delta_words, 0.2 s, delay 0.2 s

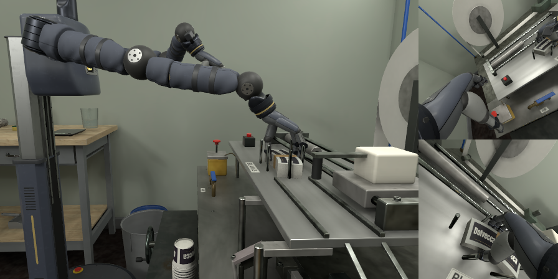R 206 187 772, 0 100 0, 100 0 8, 53, tips 16 13 124, 21 80 125, 4 81 126, -13 81 122, -28 79 109. L 13 -8 1084, 0 100 0, -100 0 -5, 96, tips 15 12 123, 21 -106 124, 4 -106 125, -13 -107 122, -28 -104 102. Camera 588, 0 18 98, 100 0 0

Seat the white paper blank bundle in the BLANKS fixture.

R left 2 up 5 away 2 cw 1 close 15t500529494i500482497m501489498r500496500l501497500
